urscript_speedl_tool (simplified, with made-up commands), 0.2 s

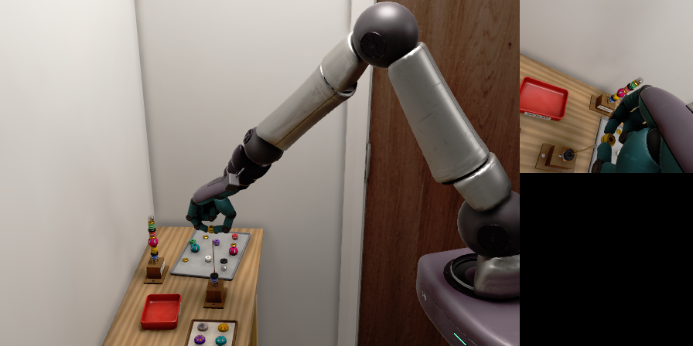R -112 665 1175, 0 100 1, -94 0 33, 3, tips 18 33 106, 18 59 108, 7 44 68, -10 41 61, -21 40 55. Base. Camera 829, -1 41 91, 100 2 0

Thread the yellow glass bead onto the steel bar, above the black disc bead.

speedl(in_tool([0.003, -0.003, 0.046, 0.01, 0.04, 0.00]), a=5)
rq_move(251)
set_thumb([0.000, 0.000, 0.000])
set_index([0.000, 0.000, 0.000])
set_middle([0.000, 0.000, 0.000])
set_ring([0.000, 0.000, 0.000])
set_little([0.000, 0.000, 0.000])
set_base([0.000, 0.000, 0.00])
